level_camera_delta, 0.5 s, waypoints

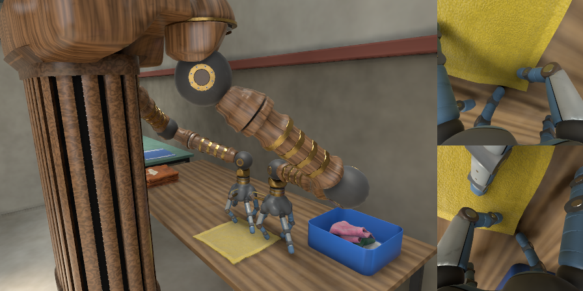R 211 632 1093, -4 100 -1, 98 4 21, 47, tips 0 -34 178, 141 0 162, 0 32 177, -145 0 158. L 87 632 1243, -4 100 -1, -98 -4 -21, 43, tips 0 32 177, 145 0 158, 0 -31 176, -142 0 161. Base. Camera 649, -1 22 98, 100 4 0

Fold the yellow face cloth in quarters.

R493502498500500502455t500520492i489500508m500474488r515500511 L493502498500500502457t500482493i484500511m500524489r513500509 B500500500
